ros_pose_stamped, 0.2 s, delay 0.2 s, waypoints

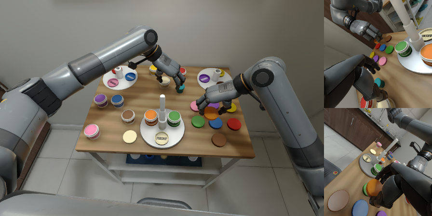R 463 -142 105, 2 1 -100, 3 100 1, 47, tips 16 12 123, 26 77 124, 6 75 124, -14 43 57. L 600 21 97, 18 -7 -98, 30 95 -2, 62, tips 16 -7 124, 27 -86 125, 6 -86 125, -13 -40 66. Base. Head 5 55. Camera 122 7 590, 57 5 -82, 9 -100 0
right_pose: {position: {x: 0.4631, y: -0.1424, z: 0.1046}, orientation: {x: 0.014, y: 1.000, z: 0.003, w: 0.008}}
right_gripper: {position: 0.0472}
right_thumb: {thumb_x: 0.0157, thumb_y: 0.0124, thumb_z: 0.1235}
right_index: {index_x: 0.0263, index_y: 0.0772, index_z: 0.1245}
right_middle: {middle_x: 0.0056, middle_y: 0.0751, middle_z: 0.1240}
right_ring: {ring_x: -0.0135, ring_y: 0.0425, ring_z: 0.0567}
left_pose: {position: {x: 0.5996, y: 0.0208, z: 0.0975}, orientation: {x: 0.150, y: 0.984, z: -0.022, w: 0.092}}
left_gripper: {position: 0.0625}
left_thumb: {thumb_x: 0.0163, thumb_y: -0.0069, thumb_z: 0.1236}
left_index: {index_x: 0.0271, index_y: -0.0860, index_z: 0.1248}
left_middle: {middle_x: 0.0056, middle_y: -0.0858, middle_z: 0.1247}
left_ring: {ring_x: -0.0131, ring_y: -0.0399, ring_z: 0.0664}
base: {forward: 0.0000, left: 0.0000, turn_left: 0.000}
head: {pan: 0.095, tilt: 0.960}

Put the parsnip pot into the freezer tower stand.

right_pose: {position: {x: 0.4940, y: -0.0556, z: 0.1129}, orientation: {x: -0.130, y: 0.991, z: 0.007, w: 0.010}}
right_gripper: {position: 0.0328}
right_thumb: {thumb_x: 0.0192, thumb_y: 0.0445, thumb_z: 0.1165}
right_index: {index_x: 0.0253, index_y: 0.0612, index_z: 0.1213}
right_middle: {middle_x: 0.0056, middle_y: 0.0612, middle_z: 0.1199}
right_ring: {ring_x: -0.0133, ring_y: 0.0418, ring_z: 0.0573}
left_pose: {position: {x: 0.6628, y: 0.0440, z: 0.0777}, orientation: {x: 0.135, y: 0.985, z: -0.022, w: 0.108}}
left_gripper: {position: 0.0626}
left_thumb: {thumb_x: 0.0163, thumb_y: -0.0065, thumb_z: 0.1235}
left_index: {index_x: 0.0274, index_y: -0.0869, index_z: 0.1247}
left_middle: {middle_x: 0.0056, middle_y: -0.0860, middle_z: 0.1247}
left_ring: {ring_x: -0.0133, ring_y: -0.0403, ring_z: 0.0662}
base: {forward: 0.0003, left: 0.0000, turn_left: 0.000}
head: {pan: 0.092, tilt: 0.959}
